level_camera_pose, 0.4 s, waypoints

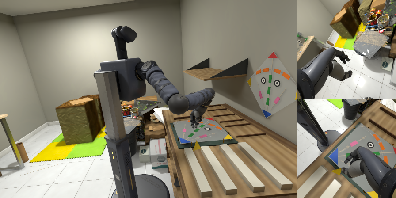R 244 452 857, -24 84 -48, -30 41 86, 6, tips 15 31 124, 15 62 125, 6 44 74, -10 40 66, -21 39 60. L -284 363 1611, 0 100 0, 76 0 -65, 33, tips 15 -23 125, 24 -71 126, 6 -71 125, -10 -40 66, -21 -39 59. Base. Camera 1427, -3 27 96, 99 11 0
R561613464476584452470541586006t500500500i500500500m500500500r500500500l500500500 L429591653500600500576500435033t500500500i500500500m500500500r500500500l500500500 B500500500

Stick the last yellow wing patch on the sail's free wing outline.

R562612462476583450474544586007i500501500l500500501
